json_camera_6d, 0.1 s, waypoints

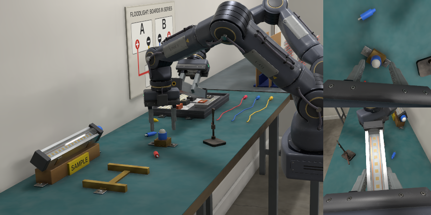R 88 -67 1900, -27 80 -54, -92 -5 38, 42. L 4 61 1718, 5 97 23, 100 -6 7, 57. Base. Camera 1409, -4 -97 -23
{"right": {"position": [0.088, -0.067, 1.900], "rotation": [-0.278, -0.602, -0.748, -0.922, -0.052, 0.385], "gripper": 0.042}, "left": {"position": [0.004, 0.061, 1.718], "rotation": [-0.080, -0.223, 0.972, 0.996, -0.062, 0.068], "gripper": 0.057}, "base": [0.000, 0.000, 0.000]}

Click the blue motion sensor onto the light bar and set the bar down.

{"right": {"position": [0.088, -0.068, 1.900], "rotation": [-0.279, -0.595, -0.754, -0.922, -0.055, 0.384], "gripper": 0.036}, "left": {"position": [0.004, 0.083, 1.723], "rotation": [-0.067, -0.232, 0.970, 0.997, -0.054, 0.056], "gripper": 0.057}, "base": [0.001, 0.000, 0.001]}
